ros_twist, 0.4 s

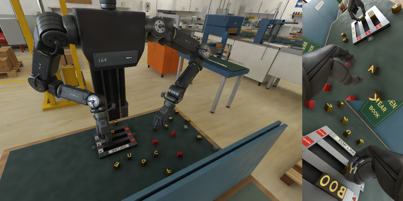R 204 -100 896, -4 0 -100, 100 0 -4, 19, tips 12 23 104, 20 55 105, 5 55 105, -9 35 48, -18 34 43. L 252 175 928, 0 0 -100, -33 94 0, 38, tips 13 -14 105, 20 -65 106, 5 -64 105, -8 -34 55, -18 -33 50. Base. Camera 751 -171 1474, -73 42 -54, 46 88 5

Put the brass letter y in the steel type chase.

right_twist: {linear: {x: -0.004, y: -0.007, z: -0.007}, angular: {x: 0.01, y: -0.08, z: 0.00}}
right_gripper: {position: 0.005}
right_thumb: {thumb_x: 0.000, thumb_y: 0.000, thumb_z: 0.000}
right_index: {index_x: 0.000, index_y: 0.000, index_z: 0.000}
right_middle: {middle_x: 0.000, middle_y: 0.000, middle_z: 0.000}
right_ring: {ring_x: 0.000, ring_y: 0.000, ring_z: 0.000}
right_little: {little_x: 0.000, little_y: 0.000, little_z: 0.000}
left_twist: {linear: {x: -0.001, y: 0.000, z: 0.000}, angular: {x: 0.00, y: 0.00, z: 0.00}}
left_gripper: {position: 0.037}
left_thumb: {thumb_x: 0.000, thumb_y: 0.000, thumb_z: 0.000}
left_index: {index_x: 0.000, index_y: 0.000, index_z: 0.000}
left_middle: {middle_x: 0.000, middle_y: 0.000, middle_z: 0.000}
left_ring: {ring_x: 0.000, ring_y: 0.000, ring_z: 0.000}
left_little: {little_x: 0.000, little_y: 0.000, little_z: 0.000}
cmd_vel: {linear: {x: 0.000, y: 0.000}, angular: {z: 0.000}}
